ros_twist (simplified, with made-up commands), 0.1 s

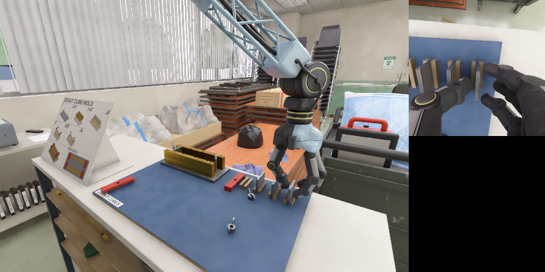R 841 -170 923, -1 -3 -100, 19 -98 2, 33, tips 0 -19 176, 30 19 178, 0 38 178, -30 19 178. Camera 338 -356 1220, 65 70 -31, 73 -68 -2

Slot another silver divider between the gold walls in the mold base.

twist: {linear: {x: 0.000, y: 0.000, z: 0.000}, angular: {x: 0.00, y: 0.00, z: 0.00}}
gripper: {position: 0.033}
thumb: {thumb_x: 0.000, thumb_y: 0.031, thumb_z: 0.000}
index: {index_x: 0.000, index_y: -0.042, index_z: 0.000}
middle: {middle_x: 0.000, middle_y: 0.000, middle_z: 0.000}
ring: {ring_x: 0.000, ring_y: -0.037, ring_z: -0.001}
